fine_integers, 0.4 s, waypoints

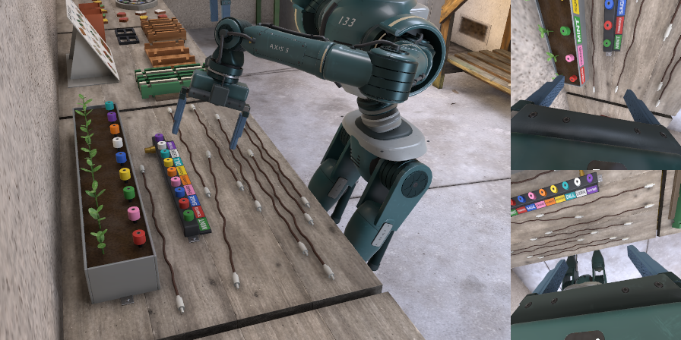R 371 -190 367, 0 0 -100, 0 -100 0, 110. L 525 257 263, 34 8 -94, -92 24 -31, 110. Base. Camera 729 1196 744, -27 -82 -51, -95 31 0
37069,-18952,36654,31415,10,-2,11000,52459,25694,26275,-17516,22015,-2221,11000,0,0,0

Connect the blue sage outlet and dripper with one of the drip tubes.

37004,-18600,36432,31632,-62,-182,11000,46540,30231,23265,-21796,21676,1055,11000,-12,8,0
